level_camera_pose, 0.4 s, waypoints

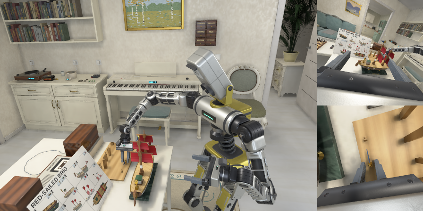R -258 923 1165, -6 94 -33, -99 0 16, 26. L 110 622 728, -91 7 41, 40 -13 91, 110. Base. Camera 1725, -2 42 91, 100 4 0
R435731541494594467401500516026 L528656432409507541540487591110 B500500500

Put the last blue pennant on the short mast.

R435731541494594467401500516000
